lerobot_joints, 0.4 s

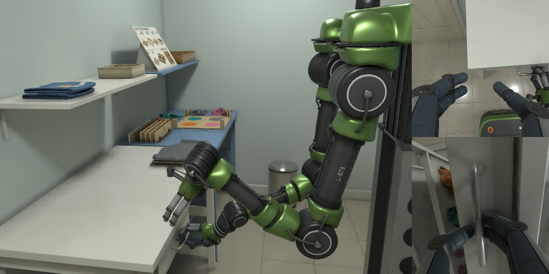R joints -24 -3 79 -22 -40 34, 603 -72 719, 99 4 -17, 16 1 99, 0, tips 0 -3 141, 12 0 143, -12 0 142. L joints 3 6 124 42 -106 87, 547 167 942, 50 0 -87, -16 -98 -9, 40, tips 0 29 146, 12 -28 147, -12 -28 147. Torso joints 578. Base. Camera 267 1079 1451, 19 -94 -28, -98 -19 -3
{"right_j1.pos": -23.9, "right_j2.pos": -2.6, "right_j3.pos": 78.9, "right_j4.pos": -21.7, "right_j5.pos": -39.7, "right_j6.pos": 33.6, "right_grip.pos": 0, "right_thumb_x.pos": 0.0, "right_thumb_y.pos": -3.1, "right_thumb_z.pos": 141.4, "right_index_x.pos": 11.5, "right_index_y.pos": 0.2, "right_index_z.pos": 142.8, "right_middle_x.pos": -11.5, "right_middle_y.pos": -0.1, "right_middle_z.pos": 142.5, "left_j1.pos": 2.7, "left_j2.pos": 6.3, "left_j3.pos": 123.6, "left_j4.pos": 42.3, "left_j5.pos": -105.5, "left_j6.pos": 87.0, "left_grip.pos": 32, "left_thumb_x.pos": 0.0, "left_thumb_y.pos": 29.2, "left_thumb_z.pos": 146.1, "left_index_x.pos": 11.5, "left_index_y.pos": -27.9, "left_index_z.pos": 146.7, "left_middle_x.pos": -11.5, "left_middle_y.pos": -27.8, "left_middle_z.pos": 146.9, "t1.pos": 578.1, "forward.pos": 0.0, "left.pos": 0.0, "turn_left.pos": 0.0}

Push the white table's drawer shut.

{"right_j1.pos": -23.0, "right_j2.pos": -0.5, "right_j3.pos": 76.8, "right_j4.pos": -21.2, "right_j5.pos": -39.0, "right_j6.pos": 32.6, "right_grip.pos": 0, "right_thumb_x.pos": 0.0, "right_thumb_y.pos": 13.0, "right_thumb_z.pos": 132.4, "right_index_x.pos": 11.5, "right_index_y.pos": -9.8, "right_index_z.pos": 138.0, "right_middle_x.pos": -11.5, "right_middle_y.pos": -9.5, "right_middle_z.pos": 137.4, "left_j1.pos": 2.7, "left_j2.pos": 6.3, "left_j3.pos": 123.5, "left_j4.pos": 42.3, "left_j5.pos": -105.5, "left_j6.pos": 87.0, "left_grip.pos": 32, "left_thumb_x.pos": 0.0, "left_thumb_y.pos": 29.3, "left_thumb_z.pos": 146.0, "left_index_x.pos": 11.5, "left_index_y.pos": -28.0, "left_index_z.pos": 146.6, "left_middle_x.pos": -11.5, "left_middle_y.pos": -27.9, "left_middle_z.pos": 146.9, "t1.pos": 578.2, "forward.pos": 0.1, "left.pos": 0.0, "turn_left.pos": 0.0}
